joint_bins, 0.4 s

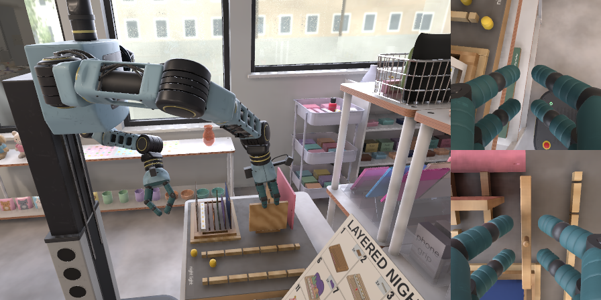R joints 92 28 -125 83 -96 50 -29, 548 -157 149, 21 0 -98, 0 -100 0, 21, tips 19 -19 131, 19 19 131, -19 19 131, -19 -19 131. L joints -31 -1 -44 116 3 -62 38, 220 -115 109, 17 -60 -78, -98 -14 -11, 9, tips 19 13 131, 19 -13 131, -19 -13 131, -19 13 131. Torso joints 928. Base. Camera 352 -891 637, 8 92 -39, 99 -10 -2

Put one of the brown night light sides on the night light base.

122 125 127 123 123 123 131 50 128 128 128 128 128 128 128 128 128 128 128 128 128 128 128 128 128 128 128 21 128 128 128 128 128 128 128 128 128 128 128 128 128 128 128 128
